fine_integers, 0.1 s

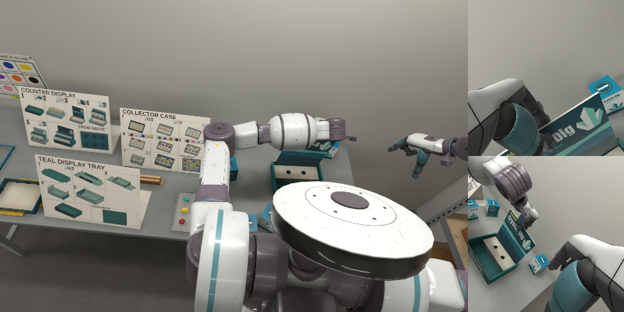R 502 -475 415, 0 0 -100, 87 49 0, 78, tips 21 -11 153, 22 121 155, 9 54 93. L 696 -188 248, 4 10 -99, -100 -5 -4, 0, tips 22 -47 153, 30 -65 155, 6 -65 155. Base. Camera -183 210 1269, 58 -3 -81, 8 -99 9
50186,-47549,41459,-15783,-27137,-38,7832,2125,-1105,15267,2213,12132,15529,856,5402,9349,69567,-18817,24768,-22090,20863,655,0,2199,-4742,15280,3001,-6549,15456,623,-6539,15469,0,0,0

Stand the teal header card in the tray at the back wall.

50180,-47523,41464,-15783,-27137,-35,7883,2114,-1069,15266,2192,12662,15336,855,5400,9339,69561,-18619,24168,-22095,20869,646,0,2366,-6288,14742,2888,-5535,14993,663,-5943,15190,0,16,2
